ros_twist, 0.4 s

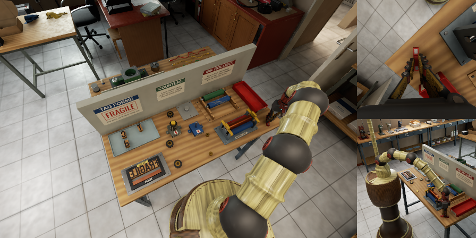R 596 -511 37, 0 1 -100, 30 95 1, 11. Base. Camera 49 178 1001, 53 -4 -85, -9 -100 0

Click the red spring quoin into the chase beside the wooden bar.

twist: {linear: {x: -0.001, y: 0.002, z: 0.139}, angular: {x: 0.00, y: 0.00, z: 0.00}}
gripper: {position: 0.000}
cmd_vel: {linear: {x: 0.000, y: 0.000}, angular: {z: 0.000}}
